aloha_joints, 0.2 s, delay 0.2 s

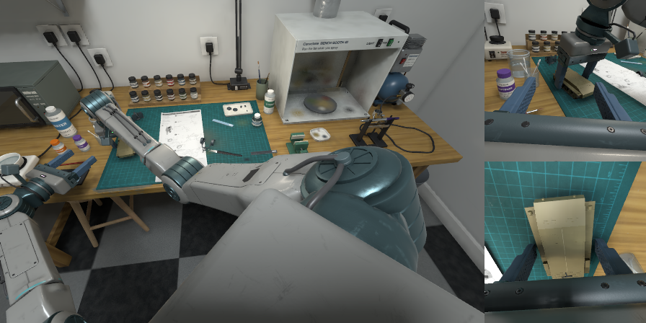R joints 54 -1 53 -10 -93 35, 813 -259 24, 22 -15 -96, 58 81 0, 81. L joints 43 -14 52 73 -62 98, 785 -106 91, 34 -94 -7, -94 -34 0, 81. Torso joints 624. Camera 104 -63 582, 41 -52 -75, -79 -61 0
[0.743, -0.236, 0.911, 1.270, -1.088, 1.711, 0.73, 0.936, -0.021, 0.919, -0.172, -1.626, 0.606, 0.74, 0.624]

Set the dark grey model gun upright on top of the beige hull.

[0.743, -0.236, 0.912, 1.270, -1.088, 1.712, 0.73, 0.947, -0.015, 0.960, -0.169, -1.655, 0.588, 0.74, 0.624]
